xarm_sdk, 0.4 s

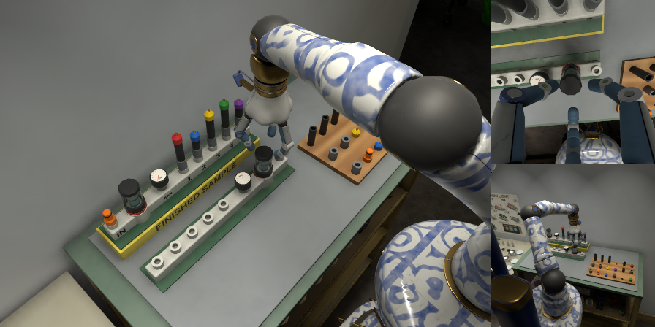R 527 111 140, 1 0 -100, -52 -86 -1, 50, tips 0 -33 146, 29 16 146, -29 17 146. Base. Camera 123 523 770, 48 -42 -77, -66 -75 -1
arm.set_servo_cartesian([526.7, 110.7, 140.5, -179.7, -0.3, -31.1])
arm.set_gripper_position(299)
arm.move_thumb(0.0, -32.8, 146.4)
arm.move_index(28.9, 16.2, 146.4)
arm.move_middle(-28.5, 16.9, 146.2)
base.move(0.0, 0.0, 0.0)

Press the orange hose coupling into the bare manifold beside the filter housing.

arm.set_servo_cartesian([497.9, 60.0, 145.0, -179.8, -0.4, -1.0])
arm.set_gripper_position(70)
arm.move_thumb(0.0, -18.1, 143.9)
arm.move_index(13.0, 7.2, 142.5)
arm.move_middle(-13.8, 8.2, 142.3)
